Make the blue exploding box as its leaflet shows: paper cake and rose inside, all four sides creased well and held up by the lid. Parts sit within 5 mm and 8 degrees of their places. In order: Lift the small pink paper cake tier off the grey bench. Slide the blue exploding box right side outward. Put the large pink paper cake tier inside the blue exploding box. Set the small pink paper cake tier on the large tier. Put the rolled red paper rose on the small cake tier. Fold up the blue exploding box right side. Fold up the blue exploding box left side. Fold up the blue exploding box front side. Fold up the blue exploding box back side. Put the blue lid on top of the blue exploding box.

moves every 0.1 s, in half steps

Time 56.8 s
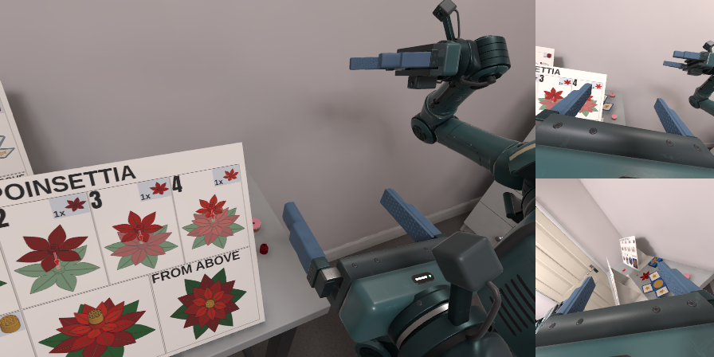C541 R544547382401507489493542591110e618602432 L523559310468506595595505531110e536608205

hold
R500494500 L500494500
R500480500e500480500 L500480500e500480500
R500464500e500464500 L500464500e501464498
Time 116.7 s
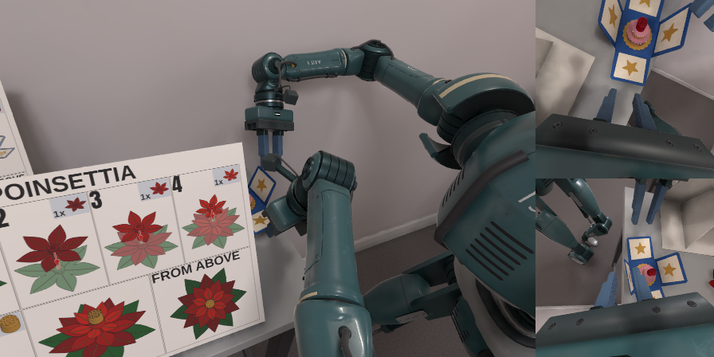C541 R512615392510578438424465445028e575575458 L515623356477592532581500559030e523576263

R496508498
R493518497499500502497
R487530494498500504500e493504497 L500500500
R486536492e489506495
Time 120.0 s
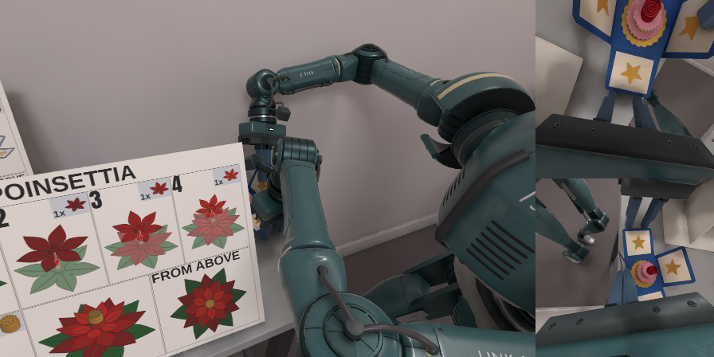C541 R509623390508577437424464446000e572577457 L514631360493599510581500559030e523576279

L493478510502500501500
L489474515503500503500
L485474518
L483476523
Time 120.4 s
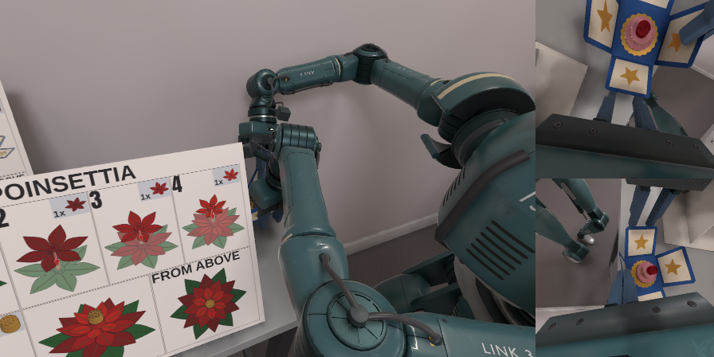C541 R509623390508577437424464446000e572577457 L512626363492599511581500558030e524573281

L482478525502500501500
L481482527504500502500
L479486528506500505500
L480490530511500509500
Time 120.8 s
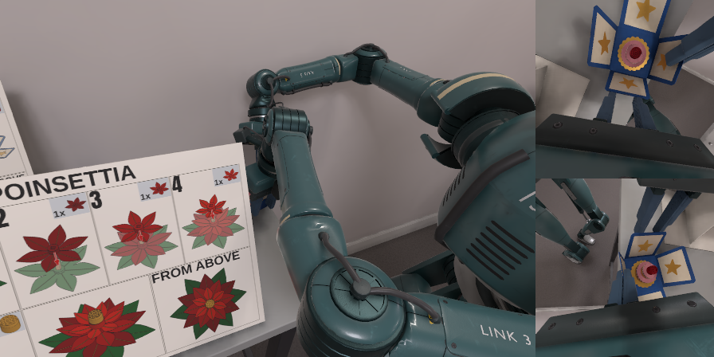C541 R509623390508577437424464446000e572577457 L508622368490599514581500558030e524572286

L480496528518500513500
L481502527520500514500
L483508523520500514500
L486512522518500513500
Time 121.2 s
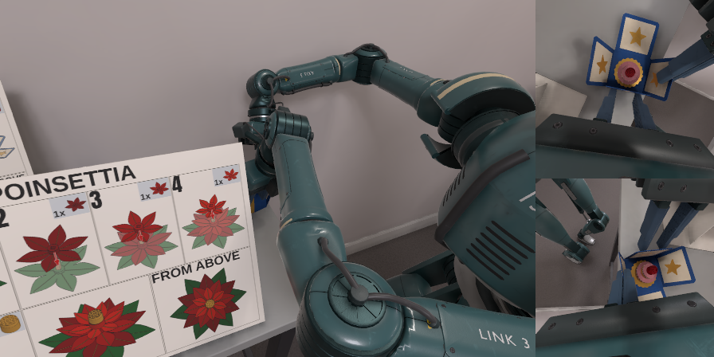C541 R509623390508577437424464446000e572577457 L504622374481594527581500559030e524573285

L486514520518500513500
L489512515515500511500
L494508508508500506500
L498504505
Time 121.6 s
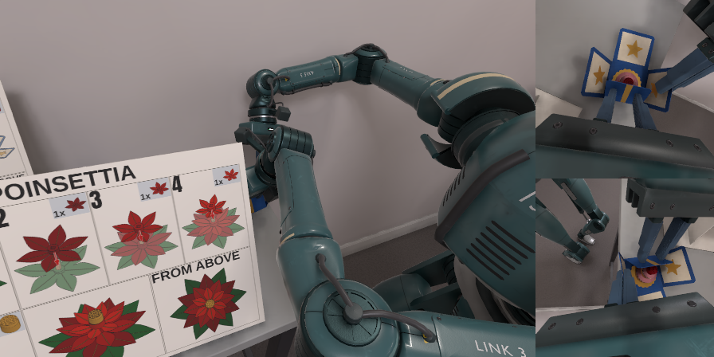C541 R509623390508577437424464446000e572577457 L501624378474589536581500559030e524576282

L499500502502500501500
L500500500
hold
hold
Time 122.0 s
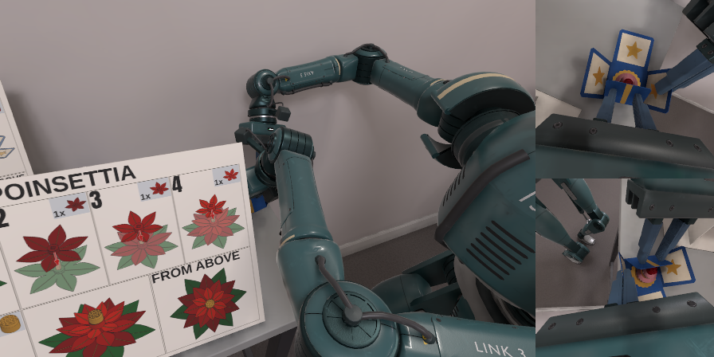C541 R509623390508577437424464446000e572577457 L501624378473589537581500559030e524577282

hold
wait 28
L502498496
L507496490
L513492482
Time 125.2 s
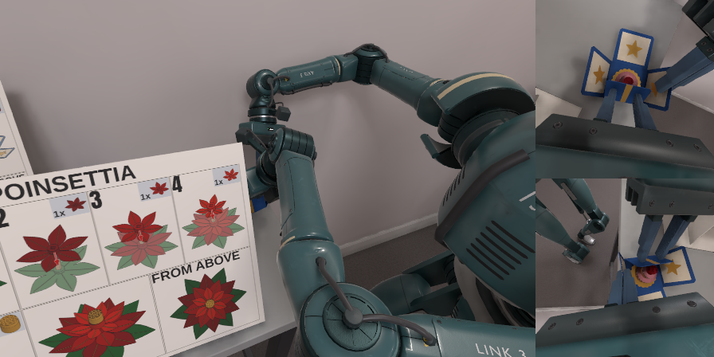C541 R509623390508577437424464446000e572577457 L502624377473589537581500559030e524576281

L518490475
L522484471
R500502500500500500528 L521480468
L520480470
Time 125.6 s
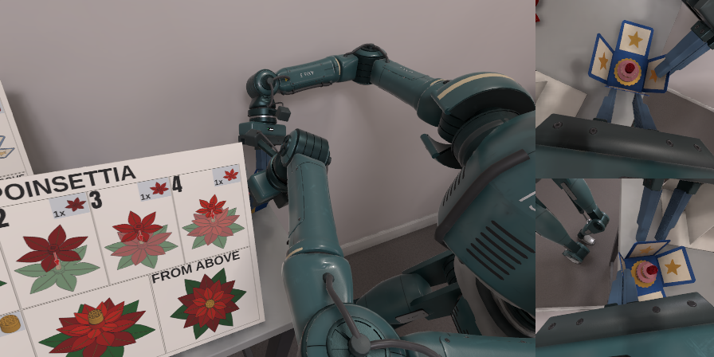C541 R509624390508577437424464446003e572577457 L506620371473589537581500559030e523575275

R500500500 L517484477
L511488485
L505494494
R500498500
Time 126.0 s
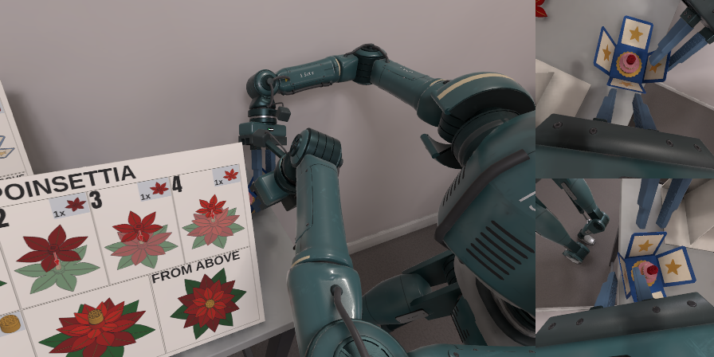C541 R509624390508577437424464446028e572577457 L509618367473589537581500559030e523573271

R502496501 L500500500
R504486502
R506476505
R505462509
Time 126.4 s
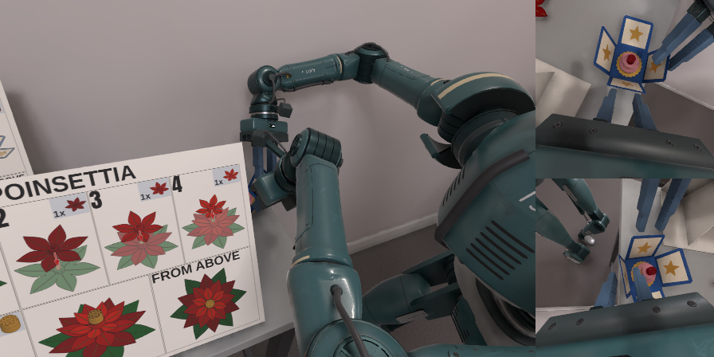C541 R510621390508577437424464446028e573576457 L509618367473589537581500559030e523573271

R500454509501504498497
R492456507504510495500
R485468509508516493497
R481482509509524489500
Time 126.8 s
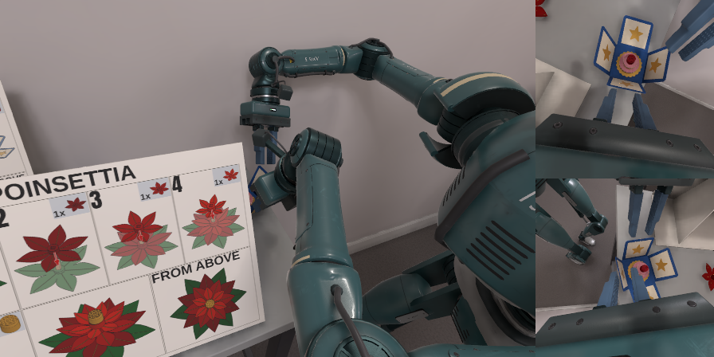C541 R508612392506579439419468450022e573573457 L509618367473589537581500559030e523573271

R478496510512530488497
R478502510512532488500
R478502510513532486497e488488497
R480502511515530487500e486488496
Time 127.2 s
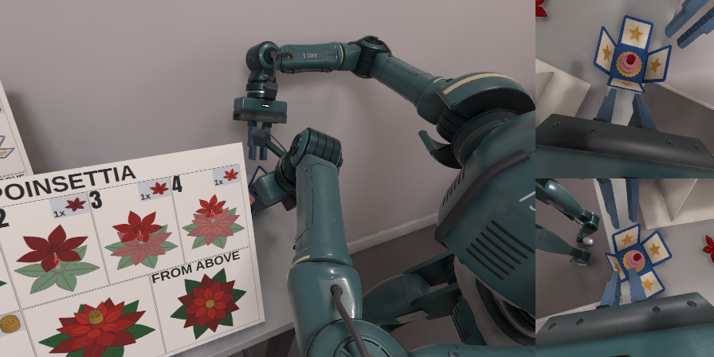C541 R504611395501584445407480468016e571572457 L509618367473589537581500559030e523573271

R481502509514530489497e488490492
R481502509512530488500e487492494 L500498500
R480502511512532488497e484488491 L501494503
R480502511515532487500e484492493 L501484507499500502500
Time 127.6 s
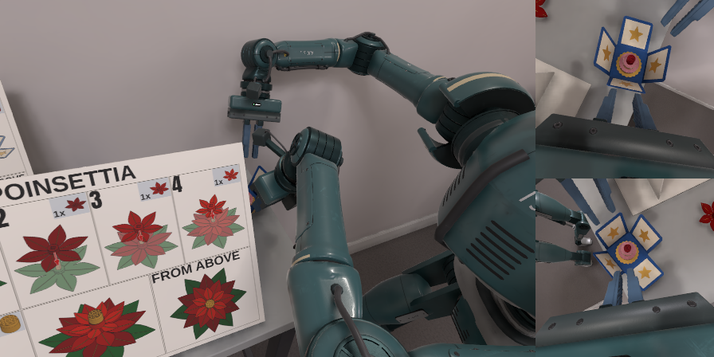C541 R499612397497589454401492489010e568569455 L509617367473589537581500559030e523573271

R479500512515532487497e479490488 L501474516499502506500
R480502511513532486500e479490488 L504472530500502513500
R480502511513532486497 L506478540500502520500
R480500511514532489500 L506484553498504528500
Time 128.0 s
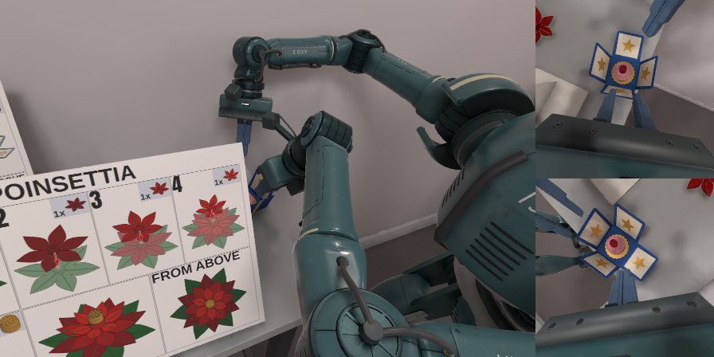C541 R495612399497594465401502514000e563568452 L510612373465586537581508558030e523569278

R482500511514532489500 L506492560498504532500
R482502511515532487500 L508498565499504535500
R482502511515532487500 L508502561498502532500
R481500509515532487500 L507508552500502524500
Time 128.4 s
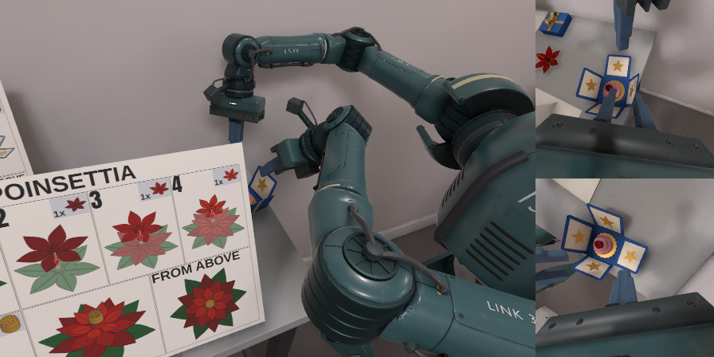C541 R491612401499597475408509538000e558566449 L511611387446576536578529556030e526566292

R482500511513532486500 L507512538500502513500
R482502510513532486500 L504514524501502507500
R482502510514532489500 L504512515
R482500511514532489500 L503508508500500500500
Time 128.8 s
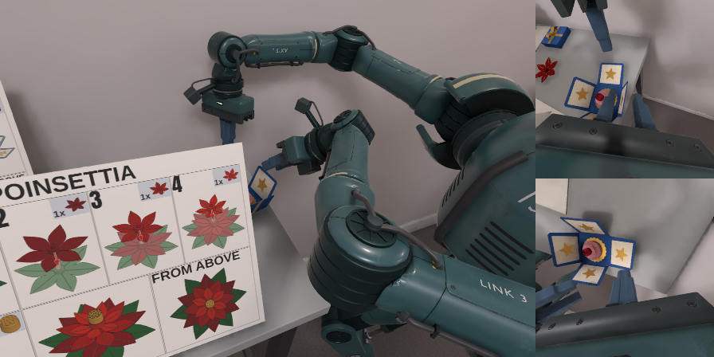C541 R487613403504599485421513560000e552564444 L512614393441572537576534555030e528567299

R482500511515532487500
R482502510512530488500
R484508506510524492500
R486522507508518493500
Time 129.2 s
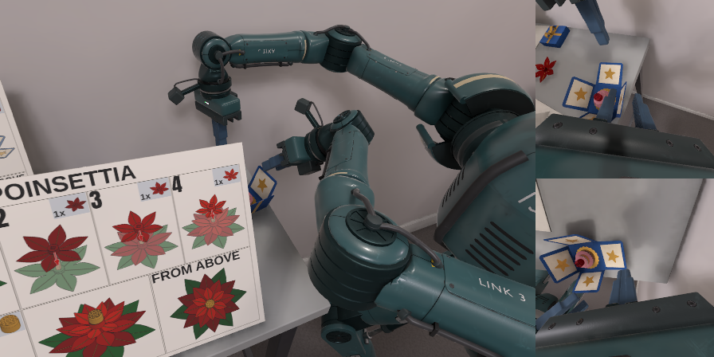C541 R483613405511599492438513577000e547563438 L513614393441572537576534555030e528567299

R485534509504512495500
R484542506503506499500
R487544505
R489534504
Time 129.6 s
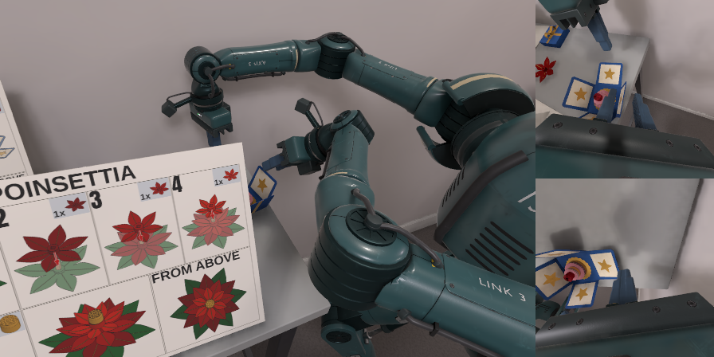C541 R480622407513599494443512581000e544566436 L513614393441572537576534555030e528567299

R494520504
R497510501
hold
hold
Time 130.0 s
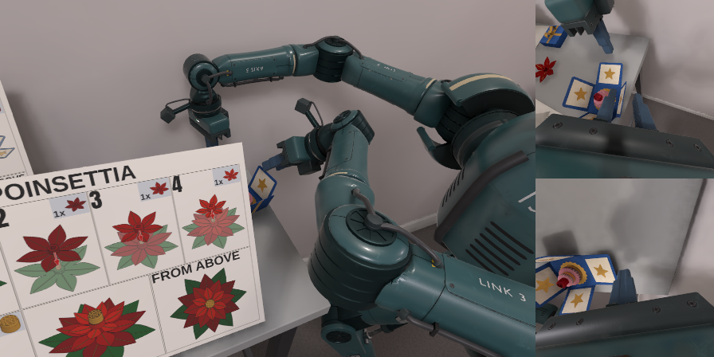C541 R479625407512599494442512581000e543567435 L513614393441572537576534555030e528567299

hold
L497508497500500500497
L494520495e498502495
L488532492500498500497
L486536492500498500497
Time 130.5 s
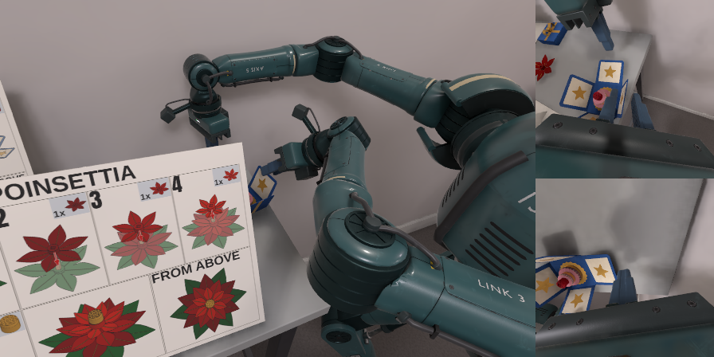C541 R479625407512599494442512581000e543567435 L511618392441572537576534555025e528568299

L491532491500500500497
L494524493
L497512497
hold
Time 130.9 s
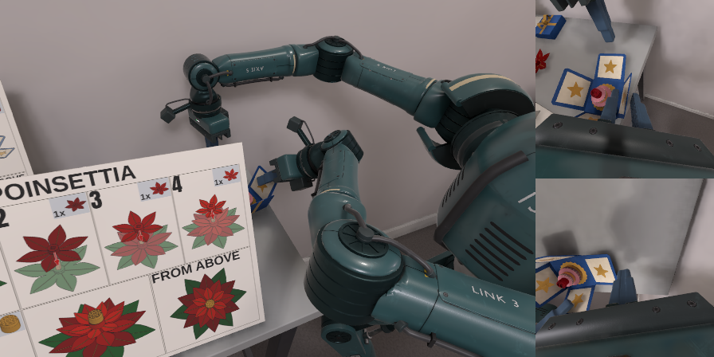C541 R479625407512599494442512581000e543567435 L510623391441572537576534555022e527571298

hold
L500500500500500500497
hold
L500500500500500500497
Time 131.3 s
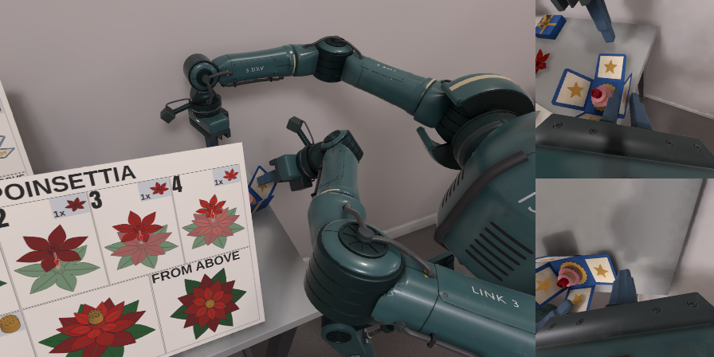C541 R479625407512599494442512581000e543567435 L509623391441572537576534556019e527571297

hold
L500500500500500500497
hold
L500500500500500500497
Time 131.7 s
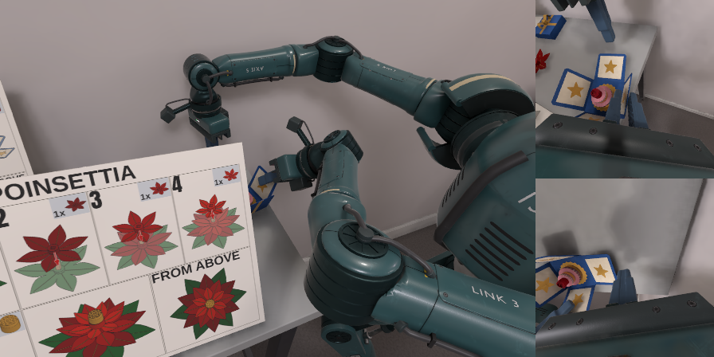C541 R479625407512599494442512581000e543567435 L509623391441572537576534556013e527571297

hold
L500500500500500500497
hold
L500500500500500500497
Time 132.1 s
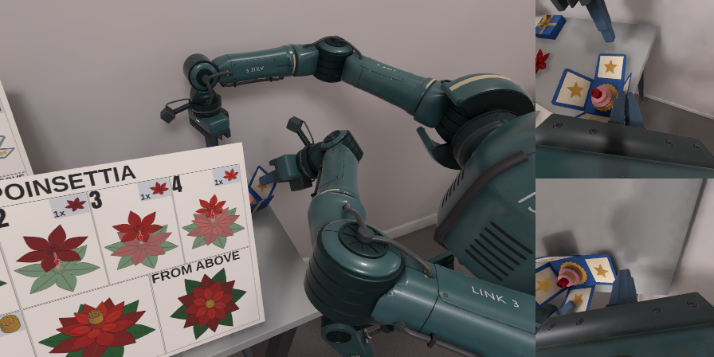C541 R479625407512599494442512581000e543567435 L509623391441572537576534556004e527571297

hold
hold
hold
R503510497
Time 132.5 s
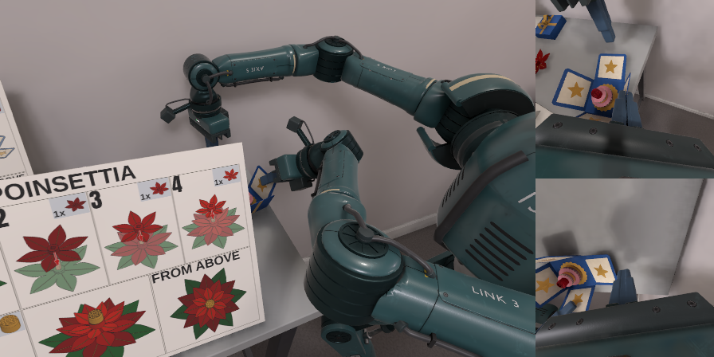C541 R479625407512599494442512581000e543567435 L509623391441572537576534556000e527571297

R505518494e498498499
R506522492501498498500
R506520492
R504524495
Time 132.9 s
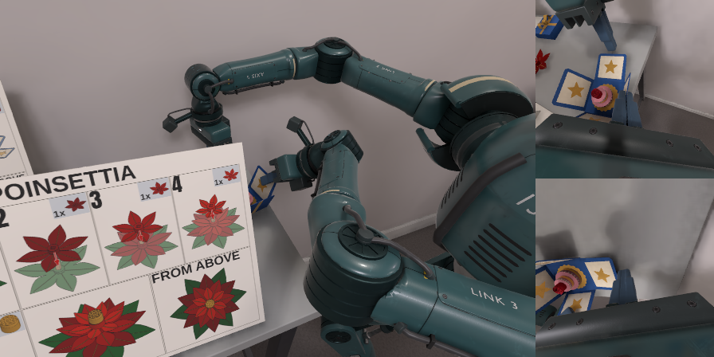C541 R480630405513599495442512580000e543568435 L509623391441572537576534555000e527571297

R503526499
R504516495
R507506490
R506494492
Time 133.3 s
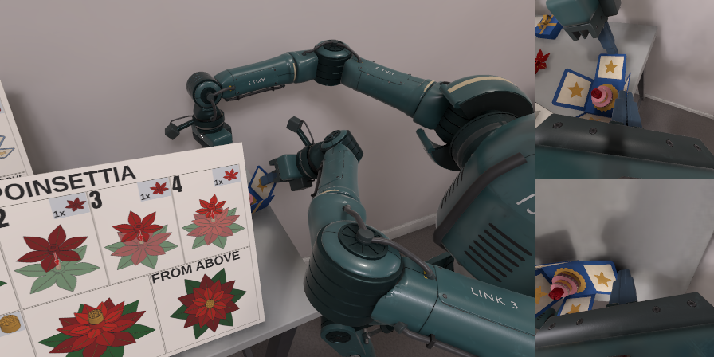C541 R481632404513599495442512581000e543569435 L510623391441572537576534556000e527571297

R502488495
R505484494498500499500
R506480492
R510474487498500499500
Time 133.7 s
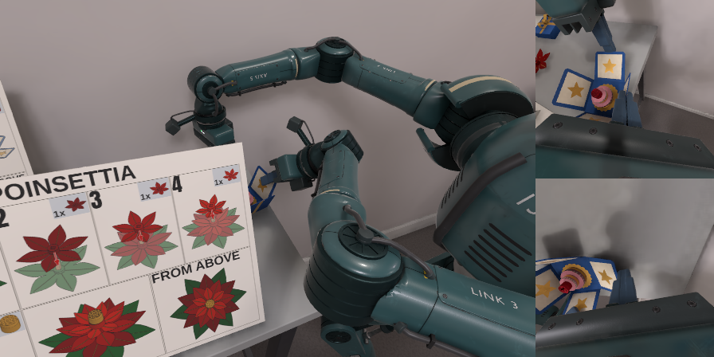C541 R482628403513599494442513580000e544568436 L510623391441572536576534556000e527571297

R513472482498500499500
R514474478496500498500
R518480475
R520484472497500497500
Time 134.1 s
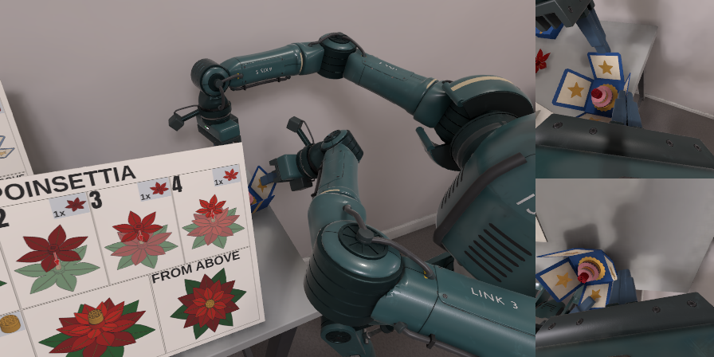C541 R486623398514599492442515580000e545566437 L510623391441572536576534556000e527571297

R520486472495500496500
R520490472492500494500
R520496472486500492500
R518502475488500492500
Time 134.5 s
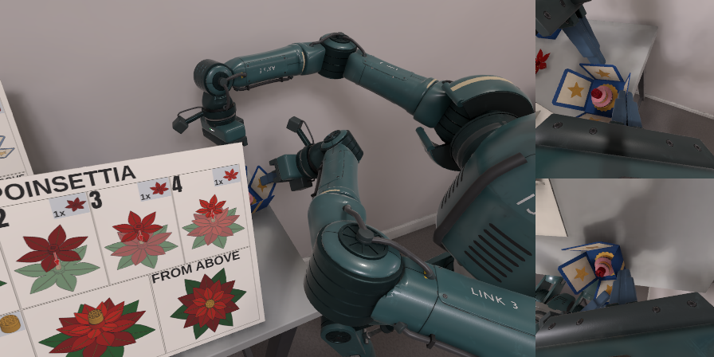C541 R490621391519597485443523579000e545566437 L509623391441572536576534556000e527571297

R517506477492500494500
R515510476494500495500
R514512478494500495500
R512510483495500496500
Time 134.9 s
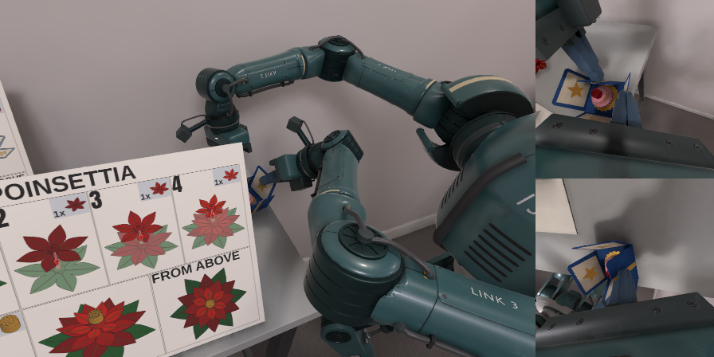C541 R494623387523595481444529577000e545568437 L509623391441572537576534556000e527571297

R506506492
R502504496
hold
hold
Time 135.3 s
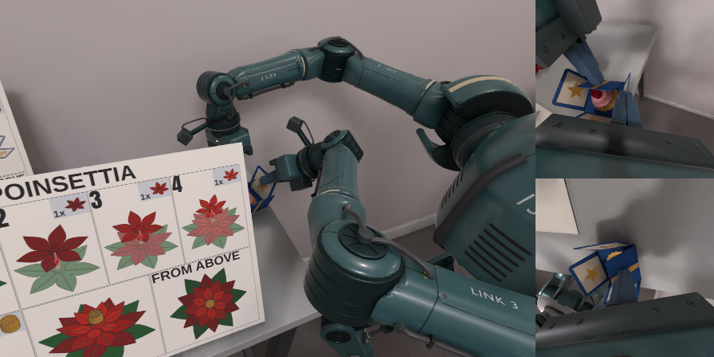C541 R494624386523595480444530577000e545568437 L509623391441572537576534556000e527571297

hold
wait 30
R498498505
R493496510
R487492518
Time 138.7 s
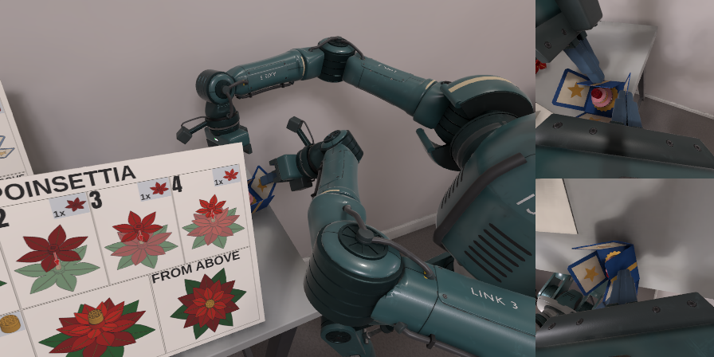C541 R493623387523595480444530577000e545568437 L509623391441572537576534556000e527571297

R481488527
R476482533
R476476533
R479468532500502500500 L498500499
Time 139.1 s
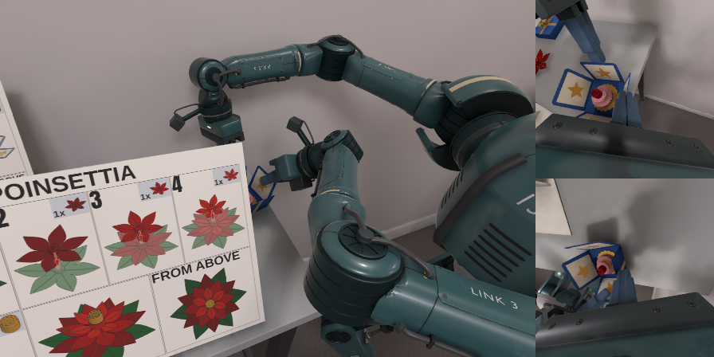C541 R489620394523595480444530577000e544567436 L509623391441572537576534556000e527571297

R485462528502504501540 L495500498
R492462523505512504540 L490500493
R497466516506520505540 L489500491
R500476513508528506540 L487500490
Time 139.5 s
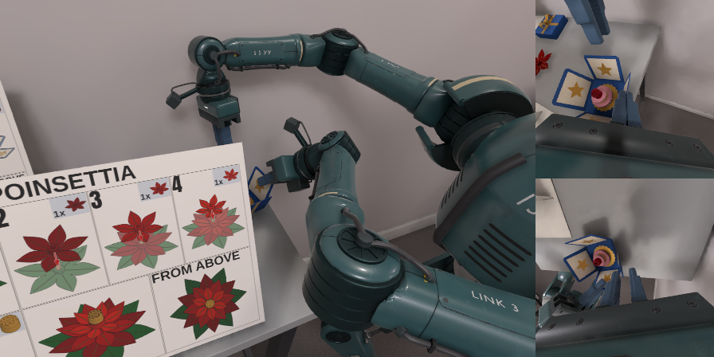C541 R487612399519596481451527583021e546564437 L508623390441572537576534556000e527571296

R499484513512532508540 L486500492
R499488511511534509540 L488500492
R499486511511534509540 L494500495500500500528
R499486511512534508540
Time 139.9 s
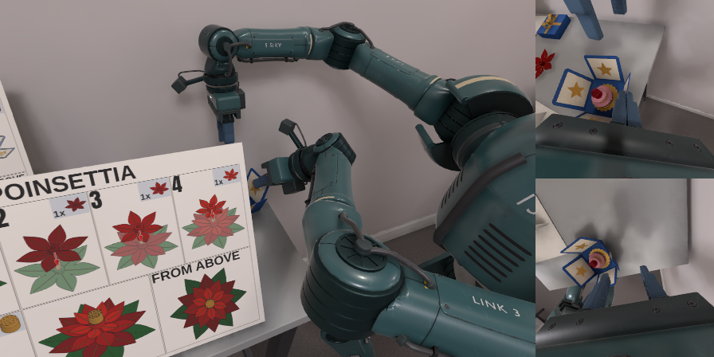C541 R487608401509599485472517594057e550561441 L505623388441572537576534555002e526571294

R499488511512534508540
R499488511511534509536
R499486511511534509500
R499484513512534508500 L502496501
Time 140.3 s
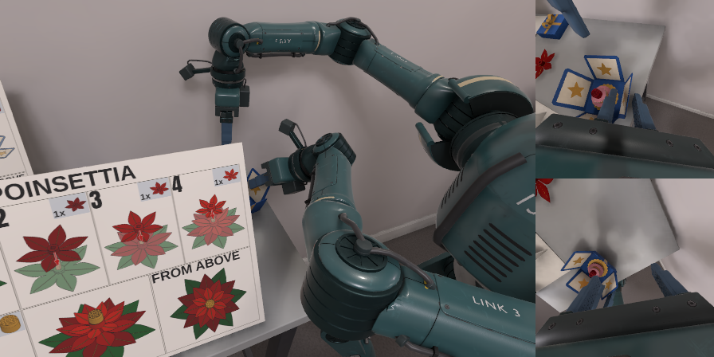C541 R486605404499600493497507600093e553559443 L505623388441572537576534555028e526571294

R499486513512534508500e511484505 L503490503
R501486512511534509500e511484505 L506476505
R501486512511534509500e509488504 L510464502
R500490509510528507500e504488500 L515456491502498496500
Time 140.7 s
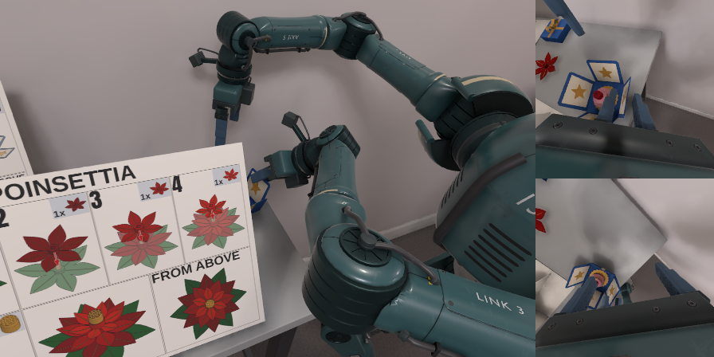C541 R486602406492600503523499597102e554556444 L507618389441572537576534555028e526569294

R501492507507522503500 L517454477501496494538
R499492506506518505500 L522466457502492490500
R500492509506520505500 L527482440505488485500
R502488510508526506500 L533496423505484480500
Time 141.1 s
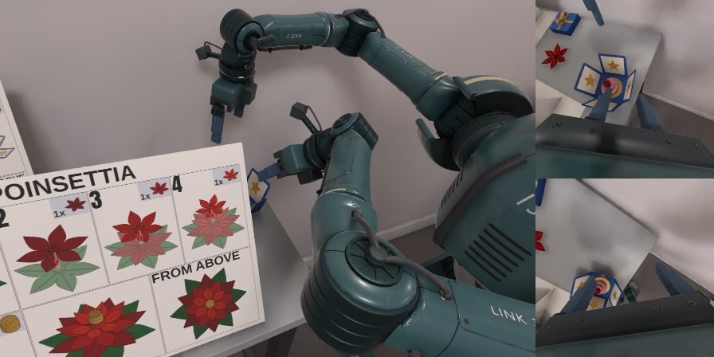C541 R487600408489599510539495592102e555554444 L512611380445575535575527560048e525565287

R501486512510530507500 L538502412506482477500
R501486512512532508500 L542506407507482475500
R501486512512534508500 L541506411506482477500
R503484512511534509500 L539508414504482477500
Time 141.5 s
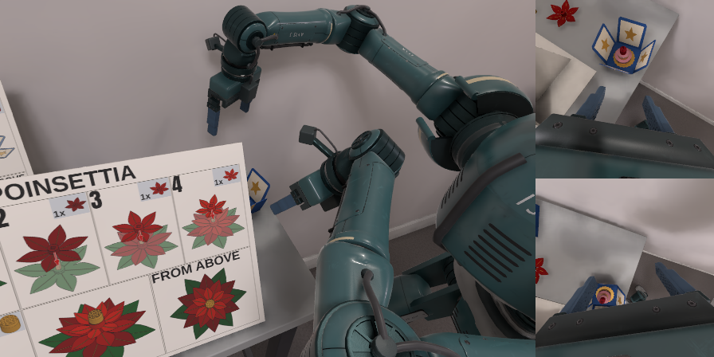C541 R487597411487597521561491579102e555552443 L521611360454582533570511571066e523568270

R503484512513534510500 L535506424504484477500
R503486512512536508500 L527504442503488484500
R503486512512536508500 L517504464502492490500
R502484514511534509500 L507504485
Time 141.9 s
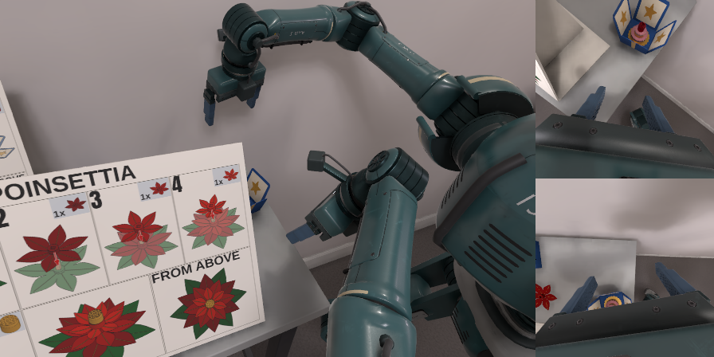C541 R488594413488594533580490559102e553550441 L526612348460586532564501577066e524570259

R503484512511534509500 L502502495499498497500
R505486513512534508500e493480486
R505486513512534508500e497470483
R506484511512534508500e498468481
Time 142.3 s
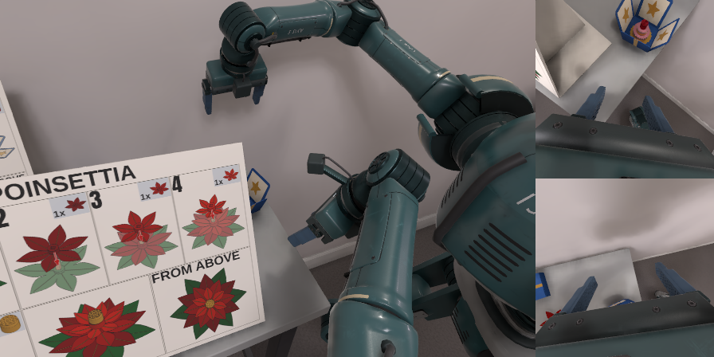C541 R488591416492590543593491535102e552546438 L527612347461587531563500578066e524570258

R506484511512534508500e497466479
R503484512512534508500e495472478
R504484511511534509500
R506486511512532508500e493484481
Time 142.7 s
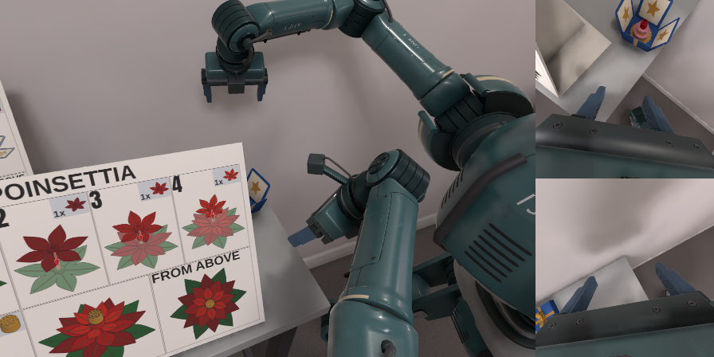C541 R490587419499585552600496509102e551540434 L527612347461587531563500578066e524570258

R504486511510528507500e496478480
R504490506508520506500e498482486
R503494503505514504500
hold
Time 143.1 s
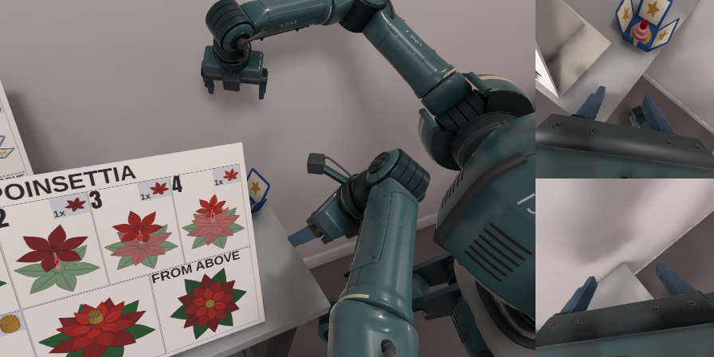C541 R490585420505582557600500492102e550537431 L527612347461587531563500578066e524570258

hold
R500500500
hold
hold
B500497507
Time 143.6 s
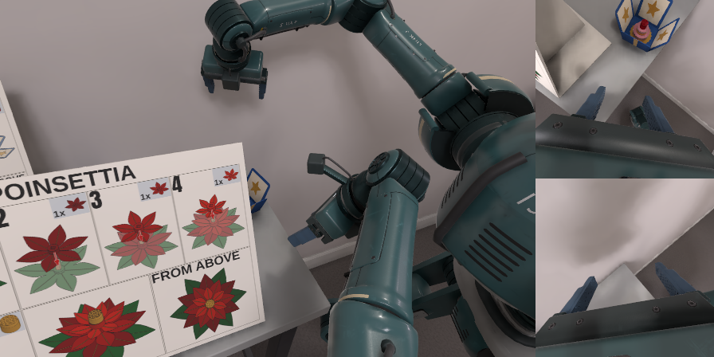C541 R490585420505582557600500492102e550537431 L527612347461587531563500578066e524570258

B500492519
B500485532
B500479544
B500474555
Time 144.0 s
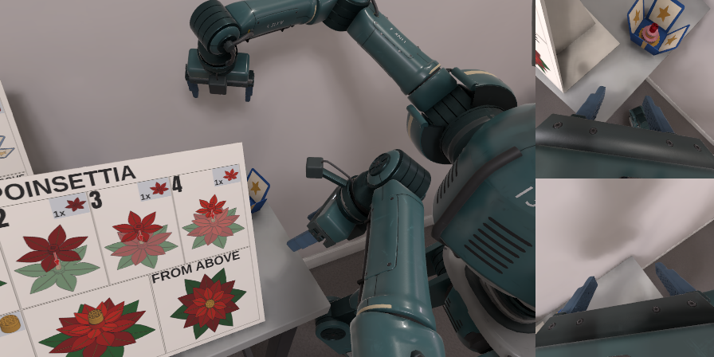C541 R481585414498582557600500503102e541537431 L525612344458587527554500584066e531570256

B501470563
B501467570
B502466572
B502466574
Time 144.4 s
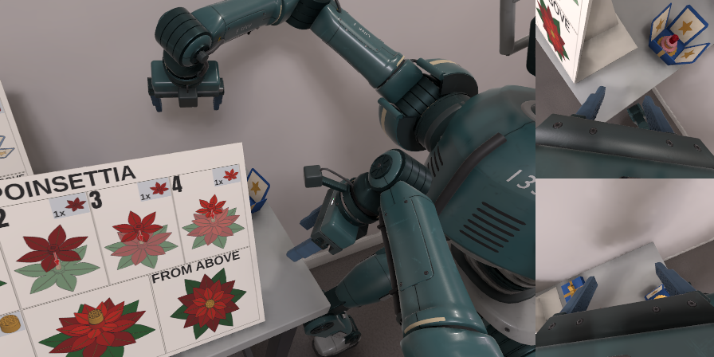C541 R465585398486582555597500524102e521537427 L523612340453587517535500594066e546570255

B502467572
B501468569
B501470563
B501475555
